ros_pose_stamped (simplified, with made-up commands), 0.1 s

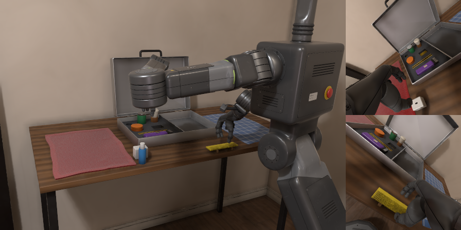R 285 -7 57, 0 0 -100, 98 -22 0, 50, tips 15 14 125, 24 80 126, 6 79 125, -10 40 66, -21 39 60. L 434 301 194, 0 0 -100, -98 20 0, 51, tips 15 -14 124, 24 -80 126, 6 -80 125, -10 -40 66, -22 -39 59. Base. Camera -552 1003 560, 73 -61 -30, -63 -77 4
right_pose: {position: {x: 0.2855, y: -0.0070, z: 0.0572}, orientation: {x: 0.780, y: 0.626, z: 0.001, w: 0.001}}
right_gripper: {position: 0.0498}
right_thumb: {thumb_x: 0.0152, thumb_y: 0.0144, thumb_z: 0.1245}
right_index: {index_x: 0.0235, index_y: 0.0797, index_z: 0.1256}
right_middle: {middle_x: 0.0059, middle_y: 0.0789, middle_z: 0.1251}
right_ring: {ring_x: -0.0097, ring_y: 0.0401, ring_z: 0.0662}
right_little: {little_x: -0.0214, little_y: 0.0393, little_z: 0.0598}
left_pose: {position: {x: 0.4344, y: 0.3011, z: 0.1936}, orientation: {x: -0.631, y: 0.775, z: -0.001, w: 0.001}}
left_gripper: {position: 0.0513}
left_thumb: {thumb_x: 0.0149, thumb_y: -0.0136, thumb_z: 0.1244}
left_index: {index_x: 0.0236, index_y: -0.0801, index_z: 0.1255}
left_middle: {middle_x: 0.0065, middle_y: -0.0797, middle_z: 0.1254}
left_ring: {ring_x: -0.0099, ring_y: -0.0405, ring_z: 0.0657}
left_little: {little_x: -0.0216, little_y: -0.0395, little_z: 0.0593}
base: {forward: 0.0000, left: 0.0000, turn_left: 0.000}

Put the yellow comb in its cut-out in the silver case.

right_pose: {position: {x: 0.2859, y: -0.0089, z: 0.0565}, orientation: {x: 0.780, y: 0.626, z: 0.001, w: 0.002}}
right_gripper: {position: 0.0494}
right_thumb: {thumb_x: 0.0155, thumb_y: 0.0145, thumb_z: 0.1247}
right_index: {index_x: 0.0236, index_y: 0.0795, index_z: 0.1256}
right_middle: {middle_x: 0.0059, middle_y: 0.0789, middle_z: 0.1253}
right_ring: {ring_x: -0.0097, ring_y: 0.0401, ring_z: 0.0667}
right_little: {little_x: -0.0211, little_y: 0.0393, little_z: 0.0603}
left_pose: {position: {x: 0.4351, y: 0.3002, z: 0.1936}, orientation: {x: -0.631, y: 0.775, z: -0.001, w: 0.001}}
left_gripper: {position: 0.0511}
left_thumb: {thumb_x: 0.0148, thumb_y: -0.0141, thumb_z: 0.1247}
left_index: {index_x: 0.0239, index_y: -0.0801, index_z: 0.1255}
left_middle: {middle_x: 0.0064, middle_y: -0.0800, middle_z: 0.1253}
left_ring: {ring_x: -0.0100, ring_y: -0.0404, ring_z: 0.0651}
left_little: {little_x: -0.0217, little_y: -0.0396, little_z: 0.0588}
